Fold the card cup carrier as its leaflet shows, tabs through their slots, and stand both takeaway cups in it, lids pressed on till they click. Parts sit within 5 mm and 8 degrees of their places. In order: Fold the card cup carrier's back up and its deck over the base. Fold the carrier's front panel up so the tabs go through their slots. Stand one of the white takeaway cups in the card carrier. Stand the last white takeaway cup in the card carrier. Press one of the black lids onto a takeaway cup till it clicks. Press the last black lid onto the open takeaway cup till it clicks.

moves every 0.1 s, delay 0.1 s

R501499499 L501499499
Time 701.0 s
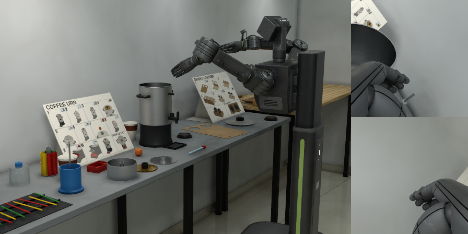C511 R565545971403525503503501600081t513490603i518589604m503590605r489590602l476588586e676548972 L505566895473538588585466541081t513510603i518411604m503411605r489410602l476412586e531536793

Lm500501500
Li498500500m500516499r500509501l500502501
Li497500500m500537488r500536496l502520506
Li496500500m501547468r502554473l505545497
Li497500500m502535463r502544457l506551473
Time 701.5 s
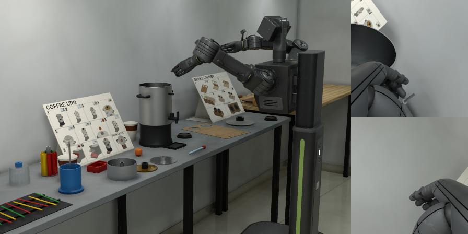C511 R566545971403525503503501600081t513490603i518589604m503590605r489590602l476588586e676548972 L505565895473538588585466541073t513510603i515411604m503439599r489435602l478425591e531536793

Lr502520462l504533460
hold
Lm500501494l500500488
Lr500500498l500499497
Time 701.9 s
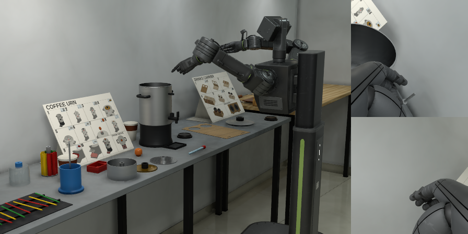C511 R566545971403525503503501600081t513490603i518589604m503590605r489590602l476588586e676548972 L506565895473538588585466541061t513511603i513411604m505464566r491467559l482468553e531536793

Rm500499500 Lr500500498l500499498
Ri498500500m500484499r500491501l500498501 Ll500500498
Ri496500500m500463488r500464495l502480506 Ll500500499
Ri496500500m501453468r502446473l505455497 Lr500500499
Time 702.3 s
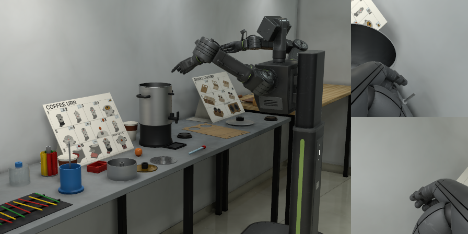C511 R566545971403525503503501600078t513490603i516589604m503571603r489576603l477582589e676548972 L506566895473538588585466541061t513511603i513411604m505464563r492467557l482467550e531536793

Ri497500500m502465463r502457456l506449473
Rl503468461 Lr500499499
Rl502490471
Rm500499494
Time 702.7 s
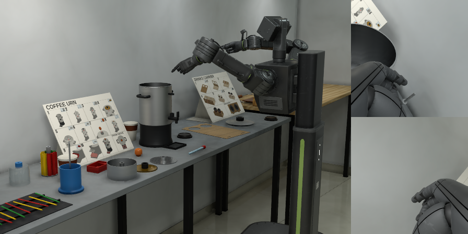C511 R566545971403525503503501600060t513489603i513589604m505537567r491533560l482533555e676548972 L506566895473538588585466541061t513511603i513411604m505464563r492466556l482467550e531536793

Rr500500496l501500495
R501497499m500500497r500501497l500500496 L500498499
R501492499r500501497l500501498e499492500 L500493499e500493500
R501484499l500500499e499484500 L501485499e500485500
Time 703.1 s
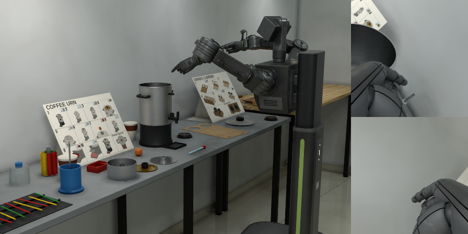C511 R566545971403525503503501600061t513489603i513589604m505536563r491534556l482533551e676548972 L505565895473538588585466541061t513511603i513411604m505464563r492466556l482467550e531536793

R501476498e499476500 L501476499e500478500
R501469498e499471499 L501469499e501474500
R501469499e499471499 L501469499e500473500
R501469499e500471499 L501469499e500472500
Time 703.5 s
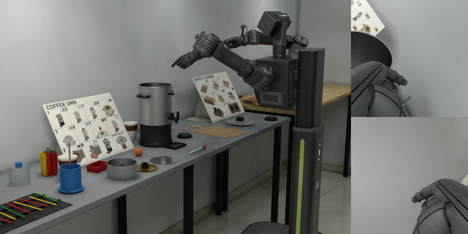C511 R566537971403525503503501600061t513489603i513589604m505536563r491534556l482533550e676541972 L505557895473538588585466541061t513511603i513411604m505464563r492466556l482467550e532530793

R501471499e500472500 L501471499e500473500
R501472499e499472500 L500472499e500473500
R501473499e499472500 L501473499e500473500
R501473499e499472500 L501472498e500473500
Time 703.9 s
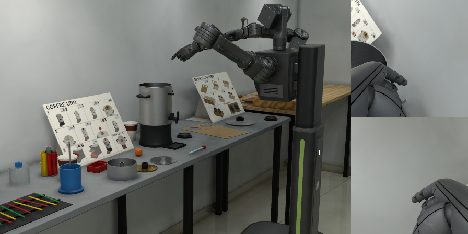C511 R566526971403525503503501600061t513489603i513589604m505536563r491534556l482533550e676530971 L505547895473538588585466541061t513511603i513411604m505464563r492466556l482467550e532518793

R501473499e499472500 L501472498e500473500
R501472499e499472500 L501472499e499473500
R501472499e499472500 L500473499e499473501
R501475499e499474501 L500476499e499474501
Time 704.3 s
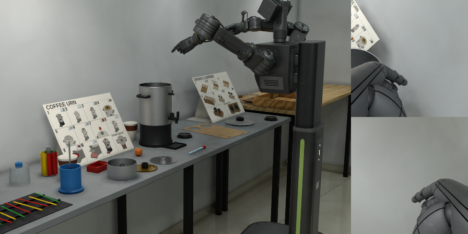C511 R566518971403525503503501600061t513489603i513589604m505536563r491534556l482533550e676523971 L506539895473538588585466541061t513511603i513411604m505464563r492466556l482467550e532511792

R501482498e499479502 L501482499e498478501
R500490498
hold
R500498499
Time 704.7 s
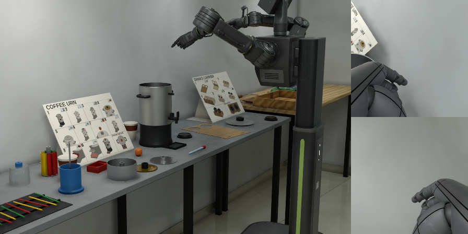C511 R565513971403525503503501600061t513489603i513589604m505536563r491534556l482533550e676515972 L506534895473538588585466541061t513511603i513411604m505464563r492466556l482467550e531504793

R501498499
hold
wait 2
B495500498
B484502494
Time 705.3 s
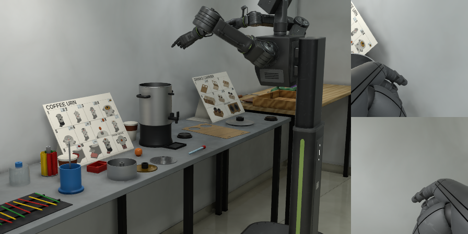C511 R566513971403525503503501600061t513489603i513589604m505536563r491534556l482533550e676515972 L506534895473538588585466541061t513511603i513411604m505464563r492466556l482467550e531504793

B469504488
L506496495 B456505483
B447506480
B444507479
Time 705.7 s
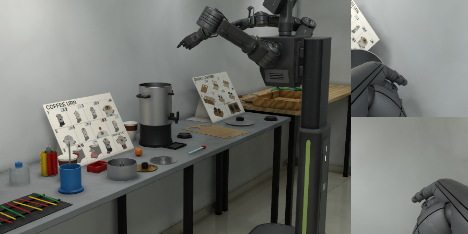C511 R578513966403525506506501600061t513489603i513589604m505536563r491534556l482533550e690516963 L516534893476538589586466538061t513511603i513411604m505464563r492466556l482467550e539503789

B446507479
B454506482
B465504486
B480502492
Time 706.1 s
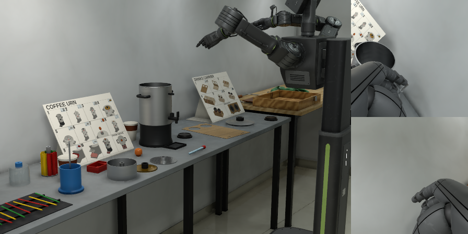C511 R608512953404524512513501599061t513489603i513589604m505536563r491534556l482533550e718515943 L541533884481538591589467532061t513511603i513411604m505464563r492466556l482467550e556504780

hold
hold
hold
hold
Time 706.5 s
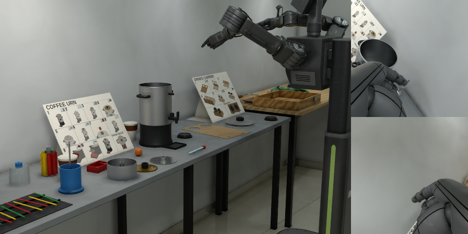C511 R610513953404525513514501599061t513489603i513589604m505536563r491534556l482533550e720515942 L542534884482538591589466532061t513511603i513411604m505464563r492466556l482467550e557504780

hold
hold
hold
hold
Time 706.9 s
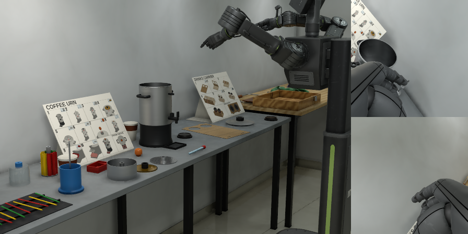C511 R611512952404525513514501599061t513489603i513589604m505536563r491534556l482533550e720516942 L543533884482538591589466532061t513511603i513411604m505464563r492466556l482467550e557504779

hold
hold
hold
hold
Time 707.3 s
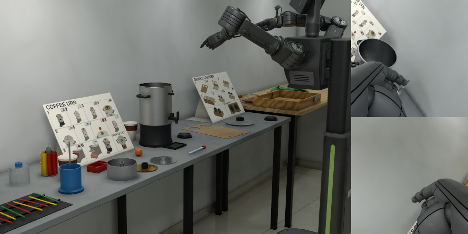C511 R610513953404525513514501599061t513489603i513589604m505536563r491534556l482533550e720515942 L542534884482538591589466532061t513511603i513411604m505464563r492466556l482467550e557504779

L501500499
L502504500500500497500
L504511502500501492500
L508520504500501485500
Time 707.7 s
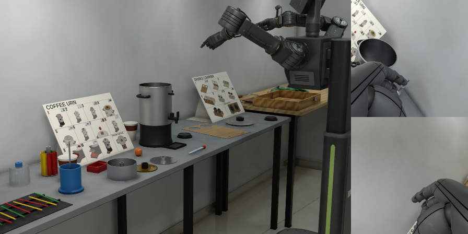C511 R610513952404525513514501599061t513489603i513589604m505536563r491534556l482533550e720515942 L543534884483538591588465532061t513511603i513411604m505464563r492466556l482467550e557504780

L513528507500501477500
L520537509500501469500
L527542511501501462500
L534545513502500454500
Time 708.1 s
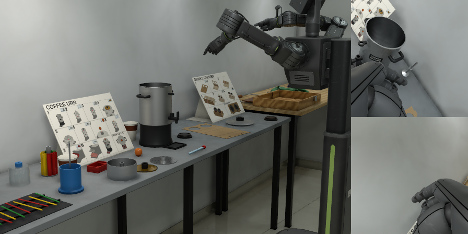C511 R610513952404525513514501599061t513489603i513589604m505536563r491534556l482533550e720515942 L546542886492541591579447531061t513511603i513411604m505464563r492466556l482467550e555507782

L540544515503498447500e487526513
L547540517504495440500e487529514
L550532520505491434500e487533515
L549522523506487428500e487539515
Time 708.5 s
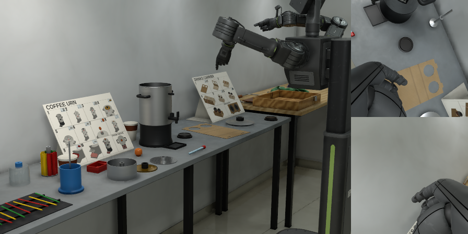C511 R610513953404525513514501599061t513489603i513589604m505536563r491534556l482533550e720515942 L562559892515535592528409530061t513511603i513411604m505464563r492466556l482467550e550517787

L543512526506482424500e487546512
L532504528505477420500e489549511
L516499530503471417500e492551512
L498499532500466416500e494556508
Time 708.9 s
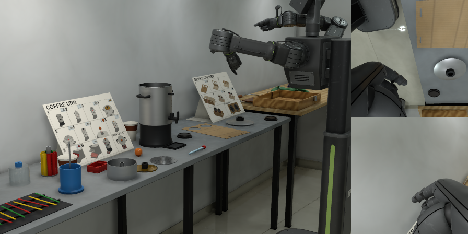C511 R610513953404525513514501599061t513489603i513589604m505536563r491534556l482533550e720515942 L575562902516514598443420521061t513511603i513411604m505464563r492466556l482467550e546532791

L479504531496462415500e497557506
L463516528492459416500e501560506
L450532522488458417500e504558502
L444550515484457418500e508558500
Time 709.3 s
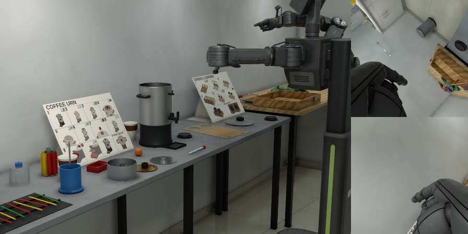C511 R610513953404525513514501599061t513489603i513589604m505536563r491534556l482533550e720515942 L568564912486519597401503486061t513511603i513411604m505464563r492466556l482467550e546549793

L445569505480458420500e511557497
L451584495477460423500
L462594486475463426500
L475598478474466429500e518548492
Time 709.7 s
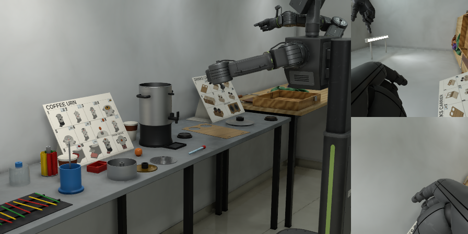C511 R610513953404525513514501599061t513489603i513589604m505536563r491534556l482533550e720516942 L550588914479558578454565439061t513511603i513411604m505464563r492466556l482467550e549567792

L489596472474470434500e519543491
L502591469476474439500e520539491
L512581468478478444500e519534491
L518569469481482451500e518529491
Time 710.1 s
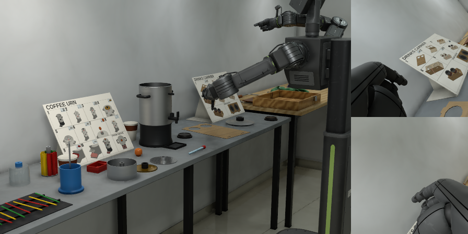C511 R610513952404525513514501599061t513489603i513589604m505536563r491534556l482533550e720515942 L547616906507582557519555419061t513511603i513411604m505464563r492466556l482467550e554577790

L521556472483486458500e515524492
L520544476486489465500e513519494
L518532481490491473500
L513521487493494481500
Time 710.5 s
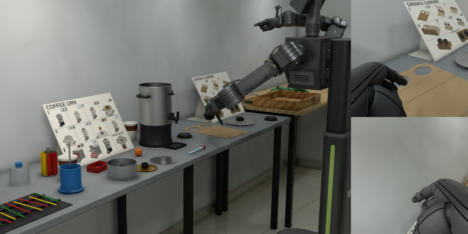C511 R610513952404525513514501599061t513489603i513589604m505536563r491534556l482533550e720515942 L554637897541580545554519418061t513511603i513411604m505464563r492466556l482467550e559586787

L508512492496497489500
hold
L502501498
L501500499
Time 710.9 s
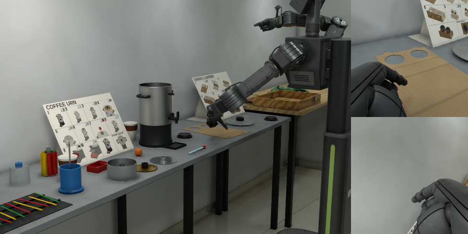C511 R610513952404525513514501599061t513489603i513589604m505536563r491534556l482533550e720515942 L557642893552574543560504420061t513511603i513411604m505464563r492466556l482467550e561588786

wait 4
L501498499
hold
hold
hold
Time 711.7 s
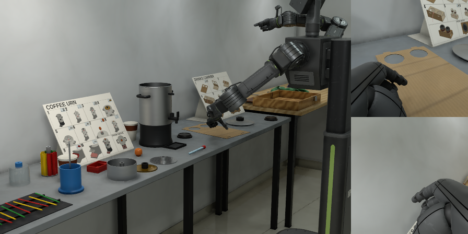C511 R610513953404525513514501599061t513489603i513589604m505536563r491534556l482533550e720515942 L557642893552574542560504420061t513511603i513411604m505464563r492466556l482467550e561588786

hold
R502500502
R505502511500501499500
R509507525499503498500
R514514541498504496500e509530505
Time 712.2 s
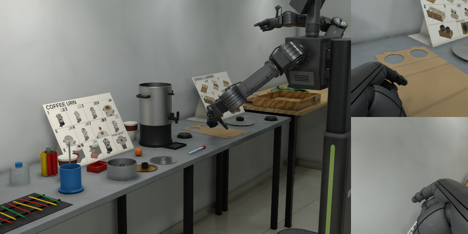C511 R611513954404525513514501599061t513489603i513589604m505536563r491534556l482533550e720517942 L557642893552574542560504420061t513511603i513411604m505464563r492466556l482467550e561588786

R518525554496505494500e509544507
R517541562495503491500e507556508
R511560564494500488500e499569511
R498580559493495485500e487578510
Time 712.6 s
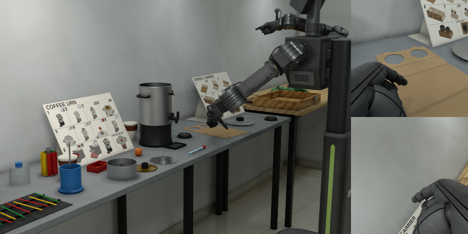C511 R616523973407533516518504598061t513489603i513589604m505536563r491534556l482533550e723536945 L558642893552574542560504420061t513511603i513411604m505464563r492466556l482467550e561588786

R479598545493488482500e470583510
R454611523495480480500e454585508
R428619496499472478500e434580506
R409620469502465476500e420570502 L500499498
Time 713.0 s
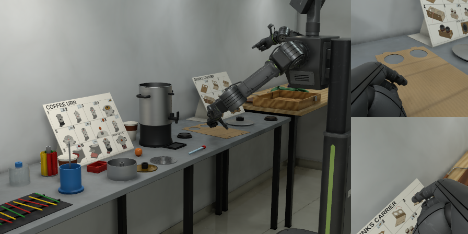C511 R609555987414551500505509599061t513489603i513589604m505536563r491534556l482533550e711563948 L558642894552574542560503420061t513511603i513411604m505464563r492466556l482467550e561588786

R399616444506460475500e413555498
R399605425511457474500e410539494
R406591413516456476500e411526490
R417576409520456478500e414514486
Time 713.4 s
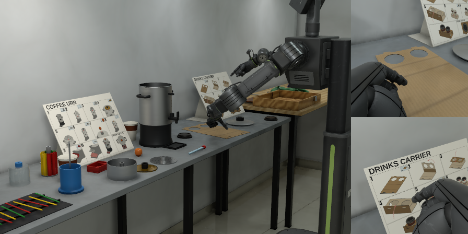C511 R578594970439574471464507593060t513489603i513589604m505536563r491534556l482533550e682579947 L557642893552574542560503420061t513511603i513411604m505464563r492466556l482467550e561588786

R430561413522457481500e421505484
R443547422523461484500e430498483
R457535436522466487500e442494484
R469524451519473490500e454493485
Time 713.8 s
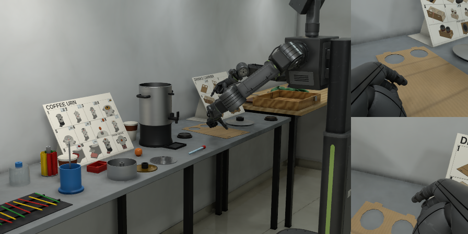C511 R555615942472591470426499567060t513489603i513589604m505536563r491534556l482533550e659580942 L557642893552574542560503420061t513511603i513411604m505464563r492466556l482467550e561588786

R481515466514481493500e469494489
R490508481e482496493
R497503491504495499500
hold
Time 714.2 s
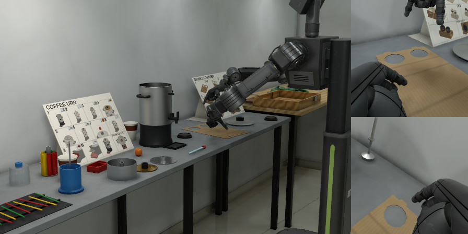C511 R549620932485597480414497551060t513489603i513589604m505536563r491534556l482533550e652578940 L557642893552574542560504420061t513511603i513411604m505464563r492466556l482467550e561588786

hold
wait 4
R502499499
hold
hold
